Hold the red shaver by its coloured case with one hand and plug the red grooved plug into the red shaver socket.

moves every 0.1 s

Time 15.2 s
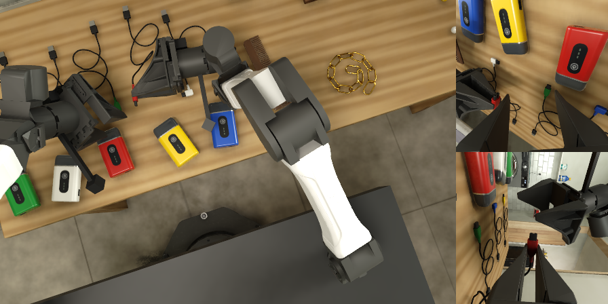C583 R446699307401500484500400498012 L442700287531589534423544454065

L481516450469519534508
L481516455472518530500
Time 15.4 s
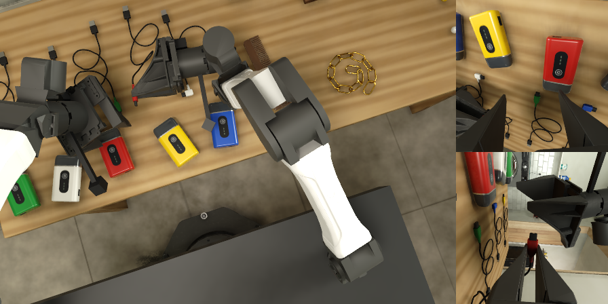C583 R446699307401500484500400498012 L442702282519596520414526456073

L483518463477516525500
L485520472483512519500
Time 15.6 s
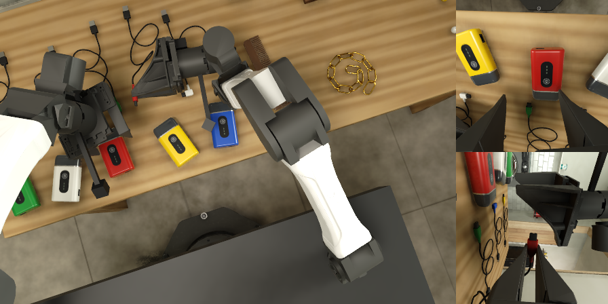C583 R446699307401500484500400498012 L440705278508599508409511461073

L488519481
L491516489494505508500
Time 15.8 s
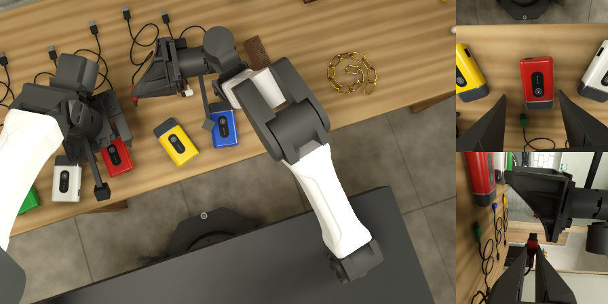C583 R446699307401500484500400498012 L439708274501600501406502465073

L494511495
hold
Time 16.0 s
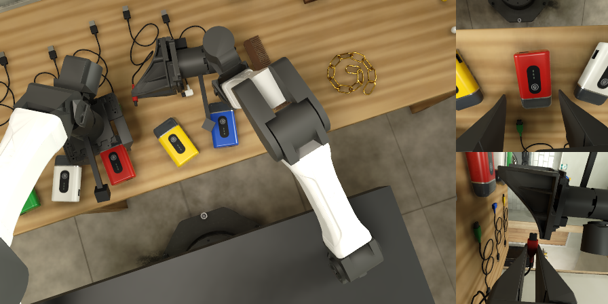C583 R446699307401500484500400498012 L438709273499600499406499466073

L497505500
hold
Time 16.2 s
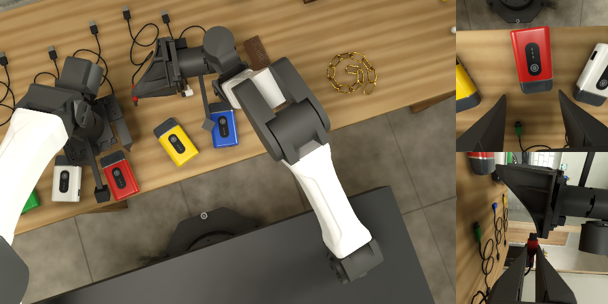C583 R446699307401500484500400498012 L438710273498600498406498466073

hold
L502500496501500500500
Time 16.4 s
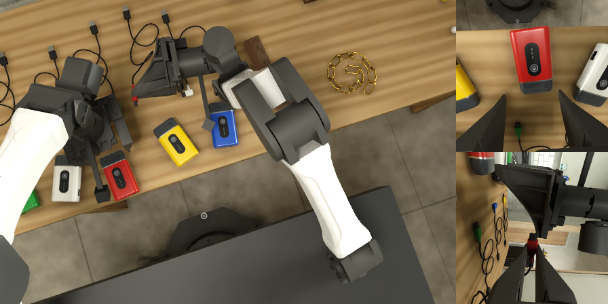C583 R446699307401500484500400498012 L438710273498600498406498466073

L505498490502499499500
L509498479502497498500
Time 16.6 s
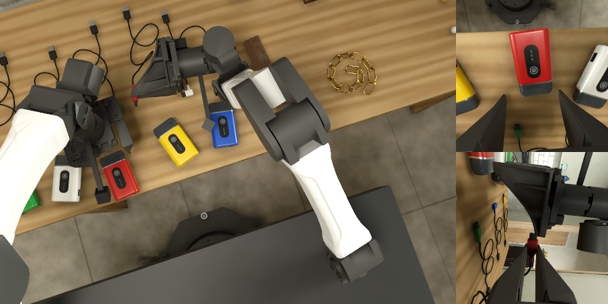C583 R446699307401500484500400499012 L438710272498600498406497467073

L512498473503496497500
L513500473
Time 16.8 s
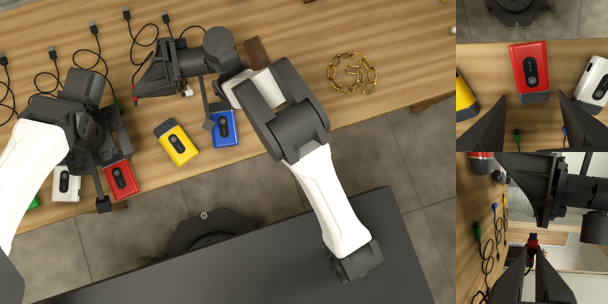C583 R446699307401500484500400499012 L439710267498600498406498466073

L512502479504496497500
L509502490
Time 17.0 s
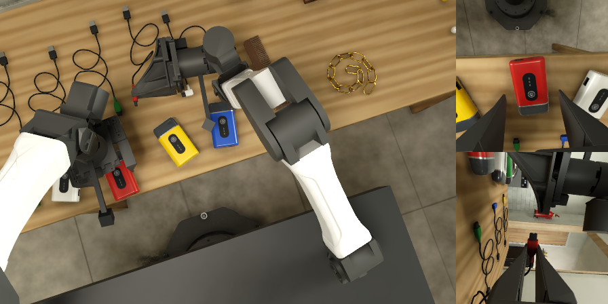C583 R446699307401500484500400499012 L440710262499600497406498465073

L507501498504497497500
L505500504
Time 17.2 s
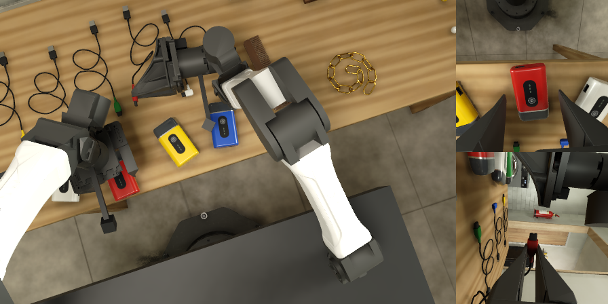C583 R446699307401500484500400499012 L441711260500600499407499464073

hold
L503499504
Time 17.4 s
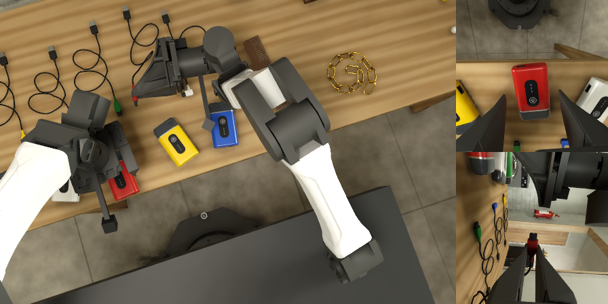C583 R446699307401500484500400499012 L441711261500600500407500464073

L502502501500499499500
L502505500
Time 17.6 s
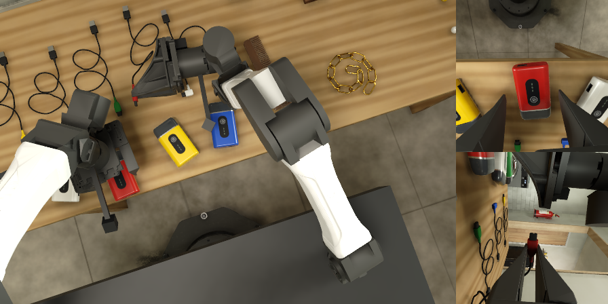C583 R446699307401500484500400499012 L441711261501600500407501464073

L502510500499498499500
L502514500
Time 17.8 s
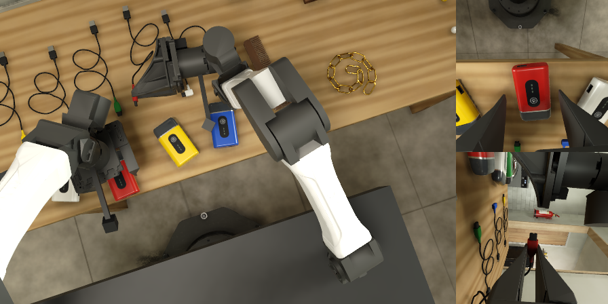C583 R446699307401500484500400499012 L441712261500600499407500464073

L502519501
L503521501501498498500
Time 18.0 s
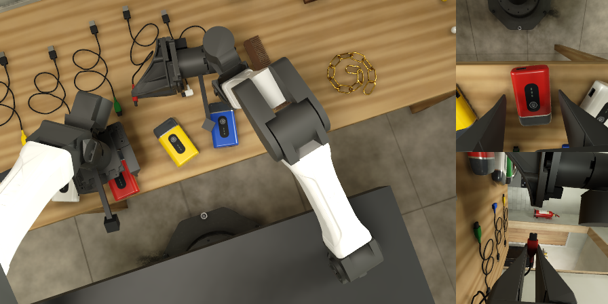C583 R446699307401500484500400499012 L441715260500600498407500463073

L502522502
L502519503
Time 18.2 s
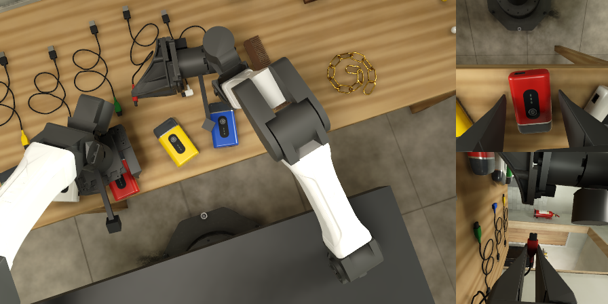C583 R446699307401500484500400499012 L441718260501600498407500463073

L502516505
L502512506
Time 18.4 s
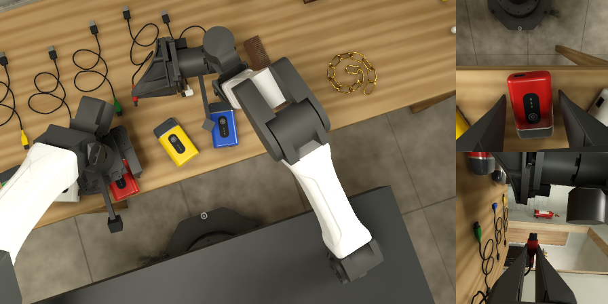C583 R446699307401500484500400499012 L441720260501600499407500463073

hold
hold
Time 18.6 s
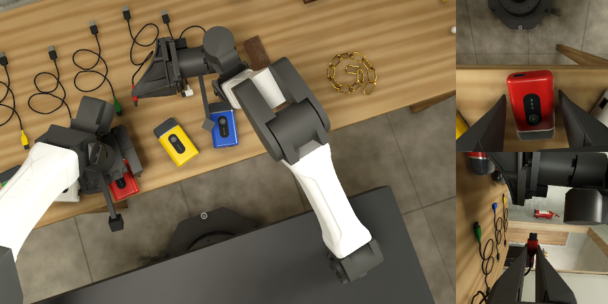C583 R446699307401500484500400499012 L441721261501600499407501463073

hold
L502502501500499499460
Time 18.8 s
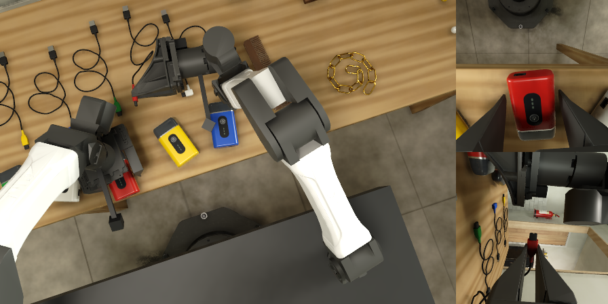C583 R446699307401500484500400499012 L441721261501600500407501463072

L502502501500499499460
L501501501500499499460
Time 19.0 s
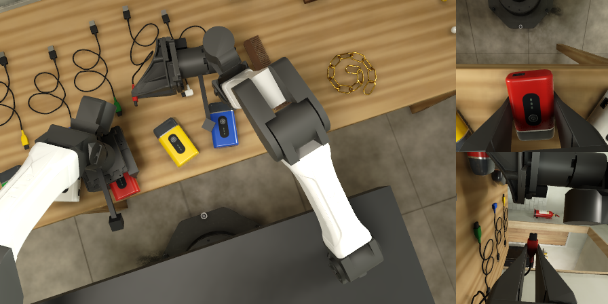C583 R446699307401500484500400499012 L441721261501600500407501463054

L501501501500499499490
L501501501500499499490
L502501501500499499490
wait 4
L502494501
L502485501501500499500
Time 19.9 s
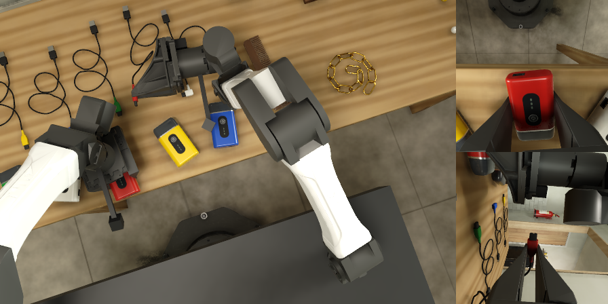C583 R446699307401500484500400499012 L441721261501600500407501463054

L501473501
L500463501501502497500
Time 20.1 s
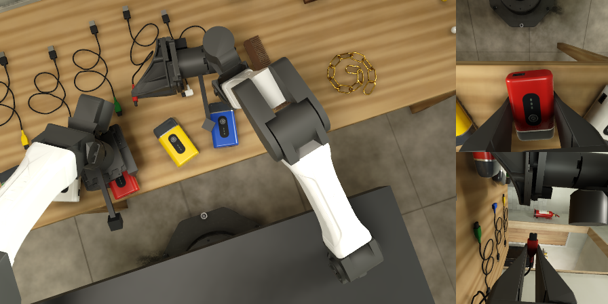C583 R446699307401500484500400499012 L441717262502600502407502463054

L501459500502505495500
L503460498503510492500
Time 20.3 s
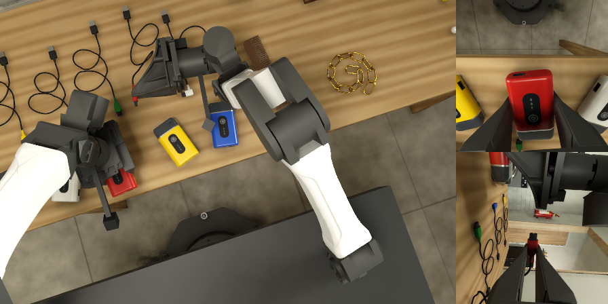C583 R446699307401500484500400499012 L441711263503600504407505463054

L506468500507518489500
L508477504511525485500
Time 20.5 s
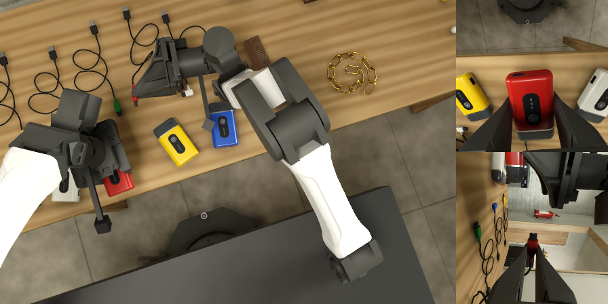C583 R446699307401500484500400499012 L442706263508599507405509470054

L509486508516530483500
L510490512520534481500
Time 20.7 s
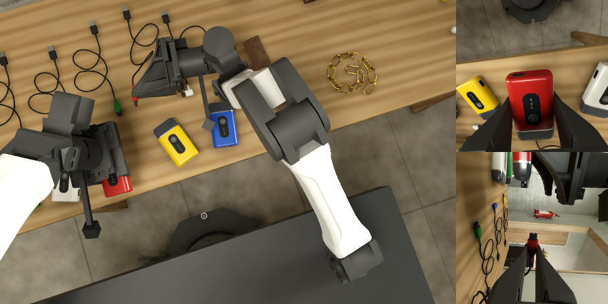C583 R446699307401500484500400499012 L442705262515598510403517482054

L511492516525537481500
L513491520528538482500
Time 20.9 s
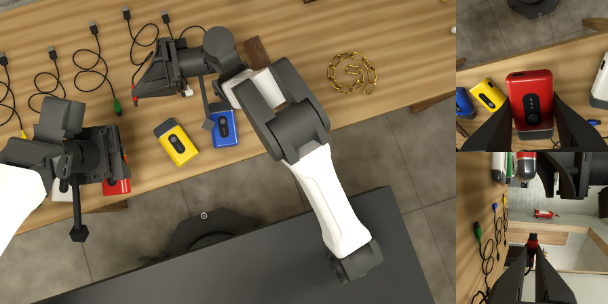C583 R446699307401500484500400499012 L443704263525596516403526498054

L514491521531538483500
L514489522533538484500
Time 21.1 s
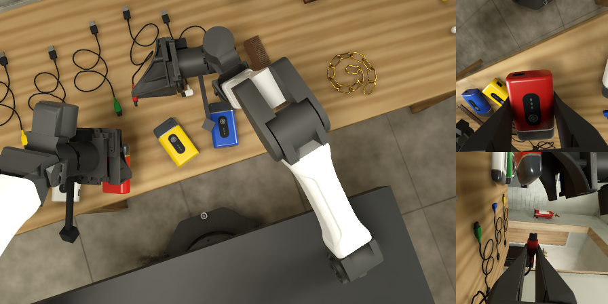C583 R446699307401500484500400499012 L444704264534591522406531516054

L513488523535537486500
L513487523537537487500
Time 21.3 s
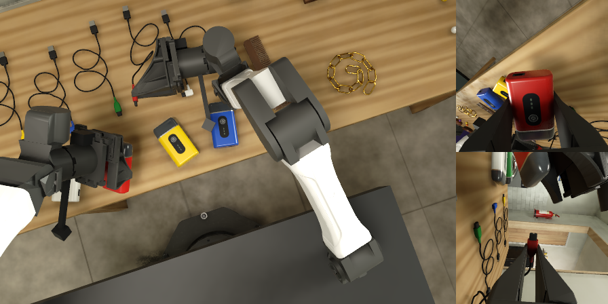C583 R446699307401500484500400499012 L444703266543586527412533535054

L513486523538536489500
L513485523540535490500
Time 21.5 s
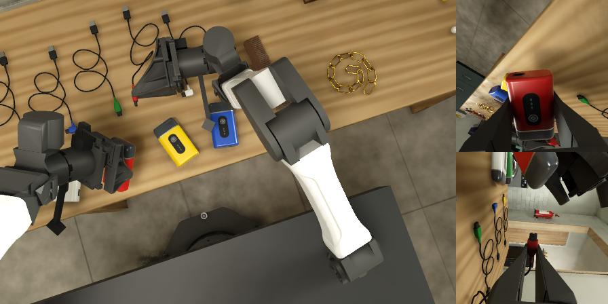C583 R446699307401500484500400499012 L445703267551580532420530552054

L513484522541534491500
L514484522543533492500
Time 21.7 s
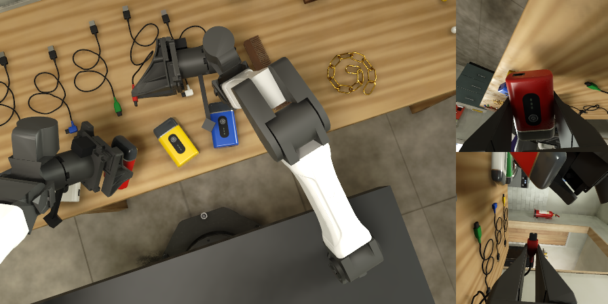C583 R446699307401500484500400499012 L446702268557574535427526563054

L513482522544533494500
L513481522545532495500
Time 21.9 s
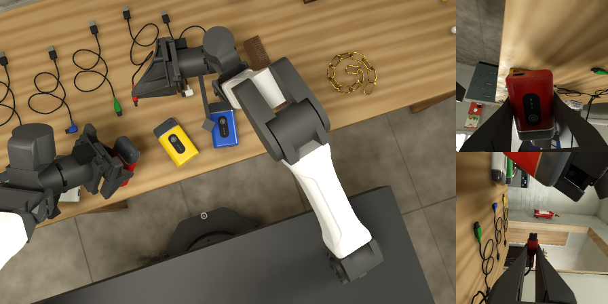C583 R446699307401500484500400499012 L447702270565565539440514578054

L512481522546531496500
L512482521546529496500
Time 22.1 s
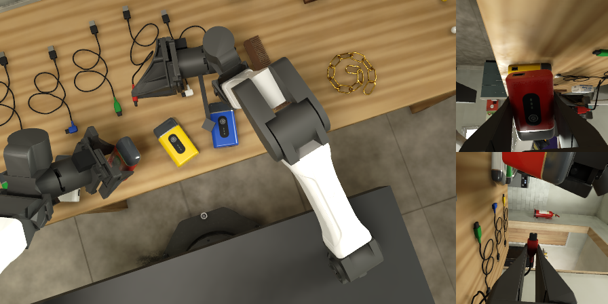C583 R446699307401500484500400499012 L448701271571557541450500587054

L511482519547528497500
L511480518548527498500
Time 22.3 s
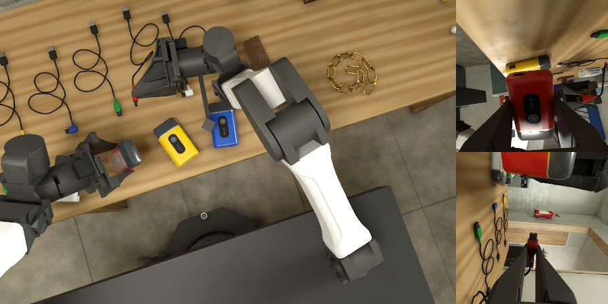C583 R446699307401500484500400499012 L448701272576550542460485590054

L511480518549527498500
L511478517550526499500
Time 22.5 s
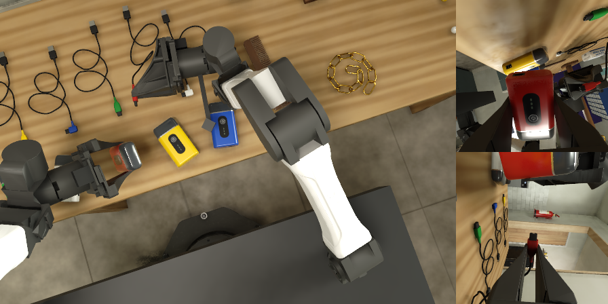C583 R446699307401500484500400499012 L449701274581542542470469590054

L511478516551525500500
L510476514552524500500
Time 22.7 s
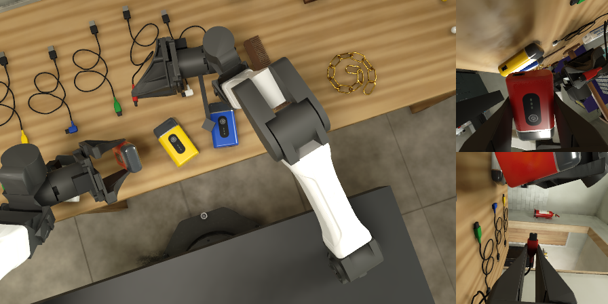C583 R446699307401500484500400499012 L450700275585535541479453585054

L510475513553523500500
L510475512553522501500
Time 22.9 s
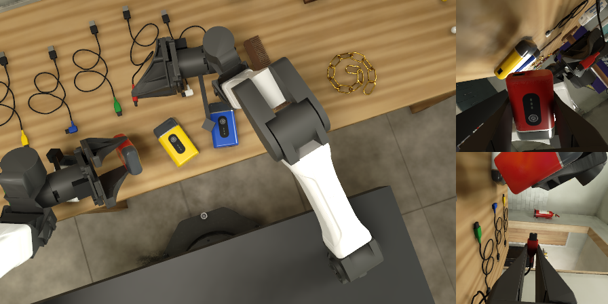C583 R446699307401500484500400499012 L450700276588528539486437576054

L510474511554522501500
L509473510555521502500
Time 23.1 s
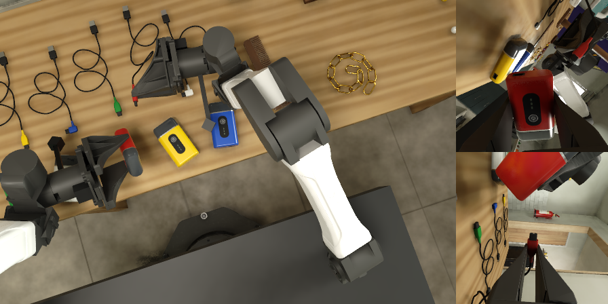C583 R446699307401500484500400499012 L451699278591521536493423563054

L508474508555520502500
L508474506554519502500
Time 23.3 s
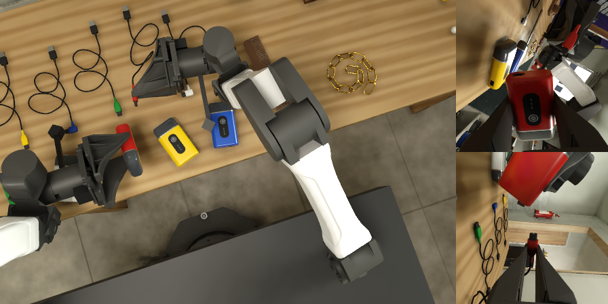C583 R446699307401500484500400499012 L452698279593515532498412547054

L510476505552518502500
L512478505548517501500
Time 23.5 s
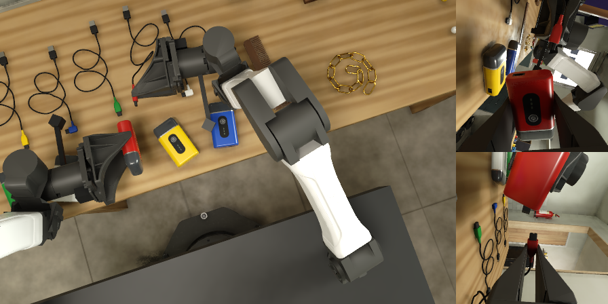C583 R446699307401500484500400499012 L453696280595510528502404528054

R499499499501501500500 L515480506541516501500
R500498497502501501500 L515483506533513501500
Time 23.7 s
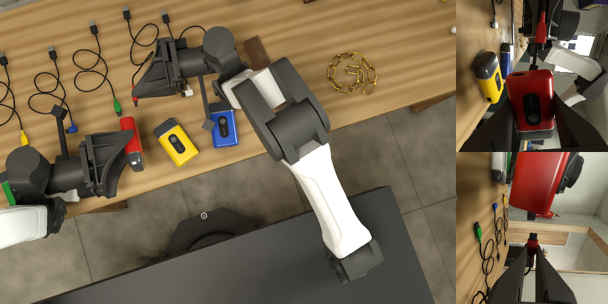C583 R446699306401500484500400499012 L455695282597506523504401512054

R500497496 L514486506523510500500
R500496496 L512492505514507500500
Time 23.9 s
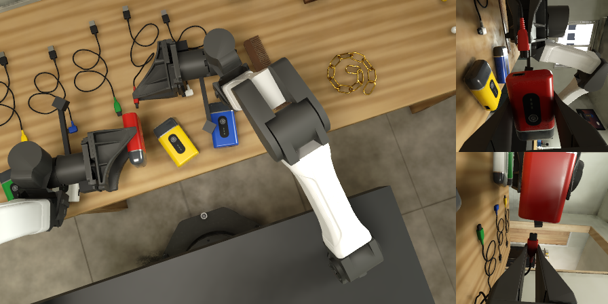C583 R446700306401501484500400499012 L457694283598505520504400502054

R499494498 L509495503
hold
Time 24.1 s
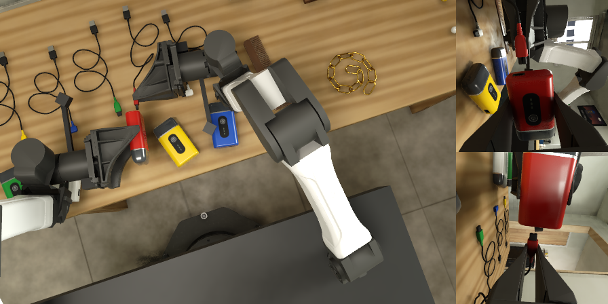C583 R446699305401500484500400499012 L458693284598504518504400500054

hold
hold
R498499501500500501500 L501498499502501500500
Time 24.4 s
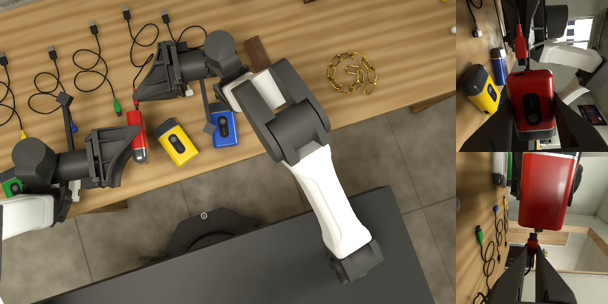C583 R446699305401500484500400499012 L458693284598504518504400499054

R498502500499500501500 L500498500501500500500
R497503497498500501500 L500499500
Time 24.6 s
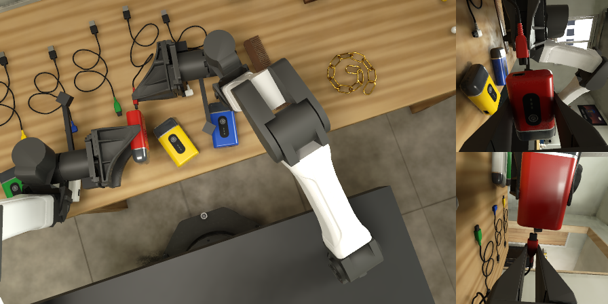C583 R446699305401500484501400498012 L458693284598504518504400500054

R497505494497499501500
R497504493497499501500 L500499500
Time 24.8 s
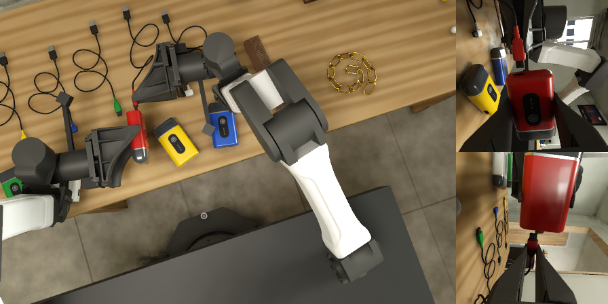C583 R445700304401500484500400500012 L458693284598504518504400500054

R498503493497500501500
R499500494498500501500
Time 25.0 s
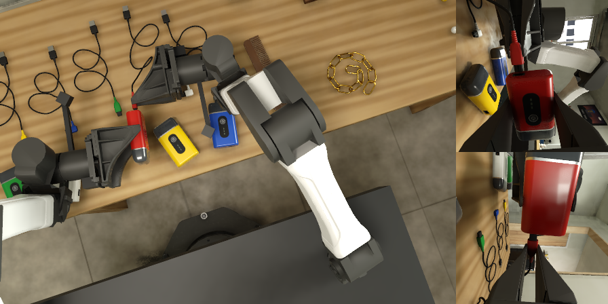C583 R445701303401499483501400501012 L458693284598504518504400500054

R500498496
R500498496500499501500 L499498503501499500500
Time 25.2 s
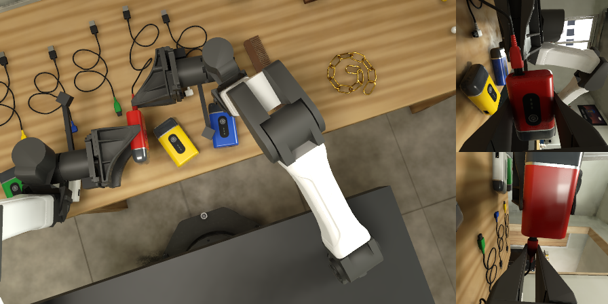C583 R445701302401499483501400502012 L458693284598504518504400500054

R501498494501498501500 L498497505502497500500
R501499492501496501500 L497497508502496501500
R502500489501494501500 L496496510503494501500
R503500486501492501500 L494495513504493501500
R504500483501490501500 L493494516505491501500
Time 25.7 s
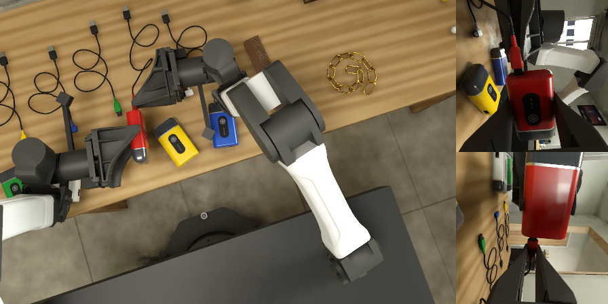C583 R445701302402499483501400502012 L457693284598505519505400500054

L493494516
R504500483
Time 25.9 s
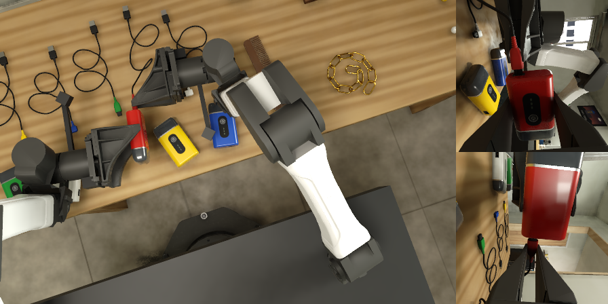C583 R445700302402498482501400502012 L457693285598505520505400500054

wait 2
R505501481500489500500 L493495517506491502500
R506502478501487500500 L491494520506489502500
R508502473501484500500 L488493524507486503500
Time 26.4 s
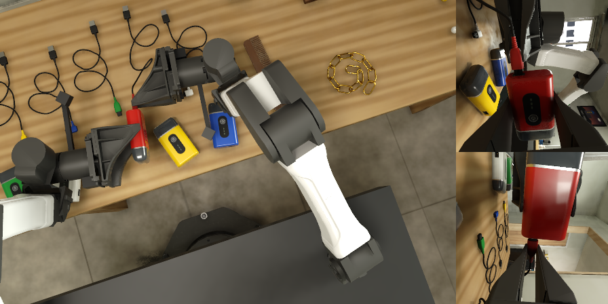C583 R445700301402498482502400502012 L457693285598505520505400500054

R509503467501481500500 L484492529509483503500
R511503462501478499500 L481491533509481504500
R513504457501475499500 L478489537510478504500
R514504454501473499500 L476488540511476504500
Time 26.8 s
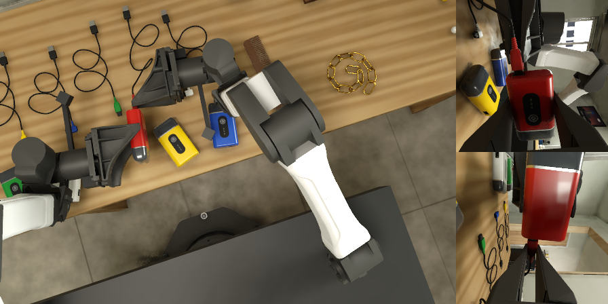C583 R445700301402498481502400502012 L457693285598505521505400501054

R516505452501472499500 L475487542512475504500
R516505453502472499500 L475487542
